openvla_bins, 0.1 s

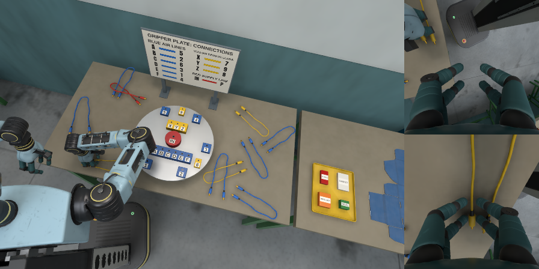R -551 127 1161, -7 41 91, 1 91 -41, 14, tips 19 -15 131, 19 15 131, -19 15 131, -19 -15 131. L -662 128 937, -12 65 75, -27 70 -66, 28, tips 18 22 131, 19 -22 131, -19 -22 131, -19 22 131. Base. Camera 1939, 7 -41 -91

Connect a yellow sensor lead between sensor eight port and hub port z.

128 128 128 128 128 128 9 128 129 128 128 127 128 128 127 128 128 128 128 128 128 128 128 128 128 63 128 128 128 128 128 128 128 128 128 128 128 128 128 128 128
